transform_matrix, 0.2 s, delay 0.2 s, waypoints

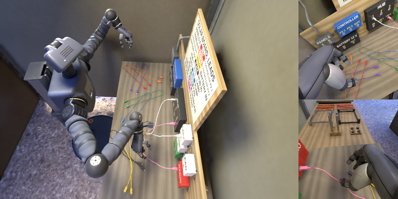R 443 -433 175, 49 -31 -82, -55 -83 -1, 24, tips 15 20 124, 15 74 125, 6 43 74, -10 40 66, -22 39 59. L 387 285 363, -7 -25 -97, -96 27 0, 24, tips 15 -20 125, 16 -74 126, 6 -44 74, -10 -41 66, -21 -39 60. Base. Camera 371 -689 1116, 12 55 -83, 99 -15 5
right matrix: 0.676 -0.554 0.486 0.443 -0.460 -0.832 -0.310 -0.433 0.576 -0.014 -0.817 0.175; gripper: 0.024; thumb: 0.015 0.020 0.124; index: 0.015 0.074 0.125; middle: 0.006 0.043 0.074; ring: -0.010 0.040 0.066; little: -0.022 0.039 0.059
left matrix: -0.257 -0.964 -0.071 0.387 -0.931 0.267 -0.251 0.285 0.260 0.002 -0.965 0.363; gripper: 0.024; thumb: 0.015 -0.020 0.125; index: 0.016 -0.074 0.126; middle: 0.006 -0.044 0.074; ring: -0.010 -0.041 0.066; little: -0.021 -0.039 0.060
base: 0.000 0.000 0.000

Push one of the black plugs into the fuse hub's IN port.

right matrix: 0.580 -0.684 0.442 0.389 -0.554 -0.730 -0.402 -0.405 0.597 -0.012 -0.802 0.144; thumb: 0.014 0.020 0.124; index: 0.015 0.073 0.125; ring: -0.010 0.041 0.065; little: -0.021 0.039 0.059
left matrix: -0.262 -0.962 -0.073 0.388 -0.927 0.271 -0.257 0.286 0.267 0.000 -0.964 0.363; thumb: 0.015 -0.019 0.125; ring: -0.010 -0.041 0.065
